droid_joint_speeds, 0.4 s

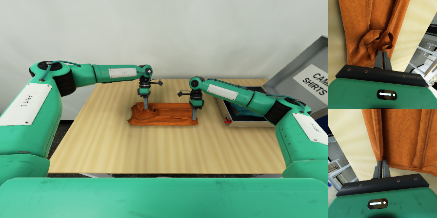R joints 71 36 -83 90 100 -104 -33, 519 -181 33, -52 0 -86, 86 -1 -52, 4. L joints 91 21 -109 74 -59 93 -41, 579 110 66, -52 0 -85, -85 0 52, 4. Torso joints 595. Base. Head 0 50. Camera 133 0 581, 64 0 -77, 0 -100 0

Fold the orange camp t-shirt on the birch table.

[0.09, -0.07, -0.18, -0.19, 0.16, 0.02, -0.11, 0.94, -0.15, -0.14, -0.02, -0.36, 0.04, 0.11, -0.20, 0.94, 0.001, 0.000, 0.000, 0.000, 0.00, 0.00]
